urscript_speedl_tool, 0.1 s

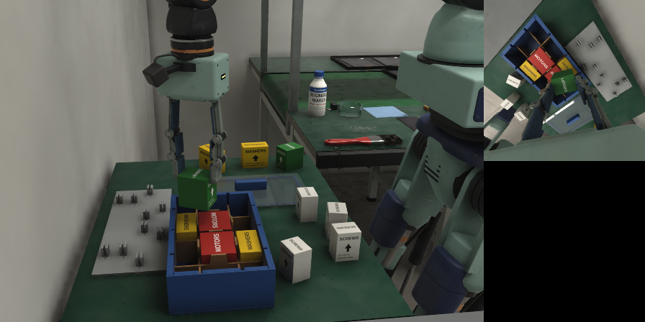R -73 300 688, 0 100 0, -95 0 31, 51. Camera 1217, 0 39 92, 100 0 0

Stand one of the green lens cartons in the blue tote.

speedl(in_tool([0.209, -0.113, -0.015, -0.02, -0.03, -1.11]), a=5)
rq_move(177)
